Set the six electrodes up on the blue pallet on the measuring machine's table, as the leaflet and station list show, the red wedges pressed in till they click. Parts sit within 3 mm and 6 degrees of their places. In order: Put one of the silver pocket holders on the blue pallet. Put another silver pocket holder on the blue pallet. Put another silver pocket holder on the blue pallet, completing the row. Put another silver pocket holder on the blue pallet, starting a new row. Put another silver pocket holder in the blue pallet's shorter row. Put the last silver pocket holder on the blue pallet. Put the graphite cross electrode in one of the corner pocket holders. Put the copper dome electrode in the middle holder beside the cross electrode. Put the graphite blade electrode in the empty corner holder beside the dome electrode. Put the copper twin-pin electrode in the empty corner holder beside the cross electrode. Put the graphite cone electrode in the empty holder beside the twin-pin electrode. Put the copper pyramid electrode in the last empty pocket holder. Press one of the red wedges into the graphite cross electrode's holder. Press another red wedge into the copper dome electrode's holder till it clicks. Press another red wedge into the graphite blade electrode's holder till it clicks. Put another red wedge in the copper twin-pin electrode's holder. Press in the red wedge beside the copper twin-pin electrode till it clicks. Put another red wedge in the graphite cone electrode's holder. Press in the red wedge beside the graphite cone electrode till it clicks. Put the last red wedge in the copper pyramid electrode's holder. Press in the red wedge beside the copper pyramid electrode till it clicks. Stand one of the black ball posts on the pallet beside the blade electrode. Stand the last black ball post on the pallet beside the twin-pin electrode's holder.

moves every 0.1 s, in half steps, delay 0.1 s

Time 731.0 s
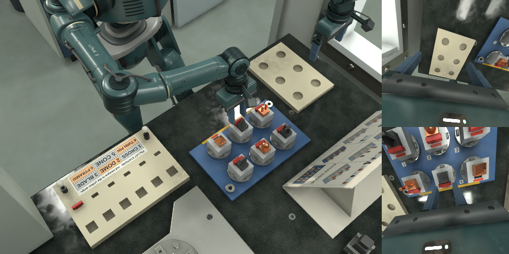C557 R529745416510598486420500440029e454685395 L595725462500600500424500435110e569673532

hold
hold
R500506500
R500518500
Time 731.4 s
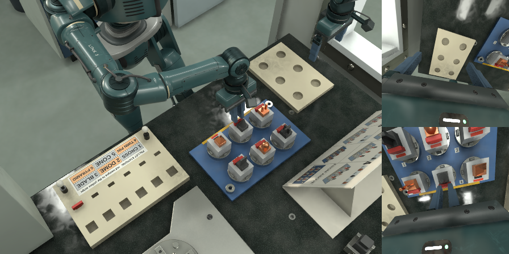C557 R529745416510598486420500440014e454685395 L595725462500600500424500435110e569673532

R500524500
R498528500
R498534500
hold
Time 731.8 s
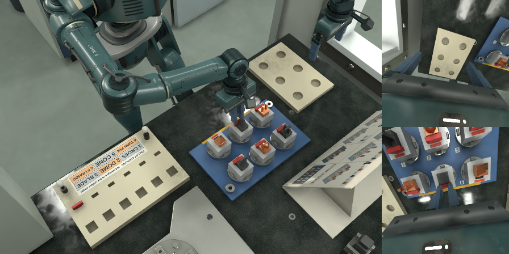C557 R529746416511598485420500440014e454686395 L595724462501600500424500436110e569673532

R498526500
R498516500
R498504500
R498496500
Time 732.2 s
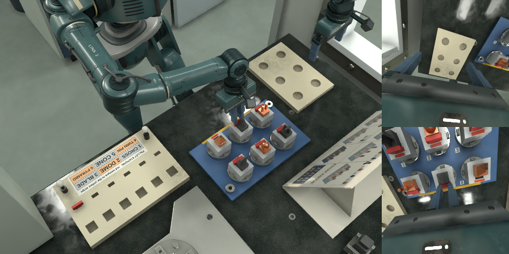C557 R529746416511598485420500440014e454686395 L595725462500600500424500436110e569673532

R498492500502500502530
R500492500
hold
hold
